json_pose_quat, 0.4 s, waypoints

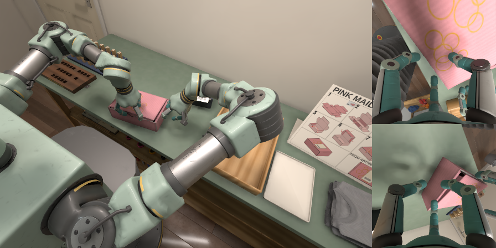R 486 -66 80, -10 47 -88, -16 87 48, 45, tips 0 -26 146, 21 12 147, -35 21 147. L 407 64 90, 11 2 -99, 97 21 12, 65, tips 0 41 147, 35 -20 146, -35 -20 146. Base. Camera 75 -343 680, 54 25 -80, 50 -86 7
{"right": {"position": [0.486, -0.066, 0.080], "rotation": [0.030, 0.088, -0.965, -0.244], "gripper": 0.045, "thumb": [0.000, -0.026, 0.146], "index": [0.021, 0.012, 0.147], "middle": [-0.035, 0.021, 0.147]}, "left": {"position": [0.407, 0.064, 0.090], "rotation": [0.038, 0.627, 0.777, 0.044], "gripper": 0.065, "thumb": [0.000, 0.041, 0.147], "index": [0.035, -0.020, 0.146], "middle": [-0.035, -0.020, 0.146]}, "base": [0.000, 0.000, 0.000]}

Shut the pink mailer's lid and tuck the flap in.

{"right": {"position": [0.511, -0.115, 0.127], "rotation": [-0.050, 0.172, -0.937, -0.301], "gripper": 0.032, "thumb": [0.000, -0.023, 0.146], "index": [0.019, 0.011, 0.146], "middle": [-0.022, 0.013, 0.147]}, "left": {"position": [0.404, 0.064, 0.077], "rotation": [0.035, 0.627, 0.777, 0.042], "gripper": 0.064, "thumb": [0.000, 0.039, 0.147]}, "base": [0.000, 0.000, -0.001]}
